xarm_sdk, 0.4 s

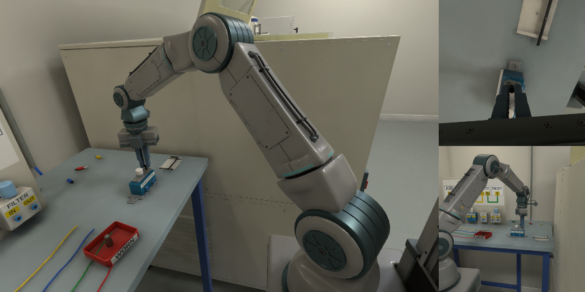R 573 -281 77, 0 0 -100, -97 -24 0, 8. Base. Camera 184 312 453, 20 -87 -44, -98 -20 -5
arm.set_servo_cartesian([573.3, -281.3, 77.3, 179.7, -0.1, -76.2])
arm.set_gripper_position(61)
base.move(0.0, 0.0, 0.0)

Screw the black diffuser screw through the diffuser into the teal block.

arm.set_servo_cartesian([573.2, -281.3, 73.6, 179.8, -0.1, -76.2])
arm.set_gripper_position(0)
base.move(-0.1, 0.0, 0.0)
